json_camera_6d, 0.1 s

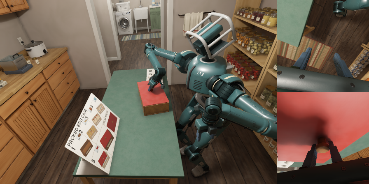R 102 -28 1246, -26 55 79, -66 49 -57, 31. L 335 227 759, 10 80 59, 99 -16 5, 60. Base. Camera 839, -10 -81 -58
{"right": {"position": [0.102, -0.028, 1.246], "rotation": [0.700, 0.673, -0.239, -0.664, 0.489, -0.565], "gripper": 0.031}, "left": {"position": [0.335, 0.227, 0.759], "rotation": [-0.137, -0.572, 0.809, 0.985, -0.165, 0.050], "gripper": 0.060}, "base": [0.000, 0.000, 0.000]}

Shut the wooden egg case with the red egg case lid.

{"right": {"position": [0.102, -0.026, 1.247], "rotation": [0.698, 0.674, -0.240, -0.665, 0.487, -0.566], "gripper": 0.000}, "left": {"position": [0.335, 0.227, 0.759], "rotation": [-0.137, -0.572, 0.809, 0.985, -0.165, 0.050], "gripper": 0.060}, "base": [0.000, 0.000, 0.000]}
